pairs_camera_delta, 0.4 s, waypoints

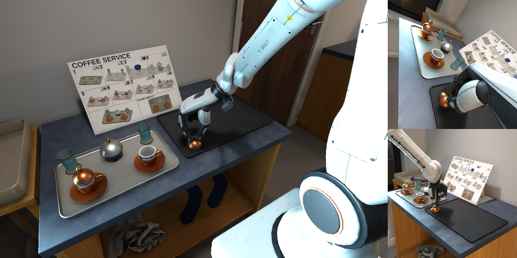R 4 25 760, 2 78 63, -96 -15 22, 2, tips 21 56 176, 34 78 178, 9 79 178, -14 58 82, -30 58 74. Base. Camera 1348, -2 -78 -62

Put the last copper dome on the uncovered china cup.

position x=-15 y=-13 z=-22 grip=-2 thumb thumb_x=+2 thumb_y=+14 thumb_z=-5 index index_x=-2 index_y=-8 index_z=-3 middle middle_x=-1 middle_y=-6 middle_z=-2 ring ring_x=+0 ring_y=+2 ring_z=-2 little little_x=+0 little_y=+2 little_z=-2 | base forward=+0 left=+0 turn_left=+0.0
